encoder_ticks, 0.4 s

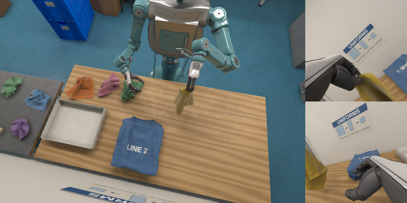R joints 11 12 10 114 62 -67 26, 492 -165 971, 11 88 -45, 99 -10 5, 50, tips 15 14 124, 21 79 125, 4 79 125. L joints 75 27 -45 120 19 -99 52, 565 128 1197, 52 -1 -85, -85 1 -52, 0, tips 17 -43 123, 21 -58 126, 3 -58 125. Torso joints 321. Base. Camera 980 18 1982, -36 -8 -93, -19 98 -1
2173,2180,2160,3341,2750,1281,2347,50,15,14,124,21,79,125,4,79,125,2900,2355,1532,3414,2268,922,2637,0,17,-43,123,21,-58,126,3,-58,125,321,0,0,2048

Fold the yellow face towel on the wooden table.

2173,2180,2160,3341,2750,1281,2347,50,15,14,124,21,80,125,4,79,125,2900,2355,1532,3414,2267,922,2637,0,21,-78,102,19,-29,111,5,-44,118,321,0,0,2048
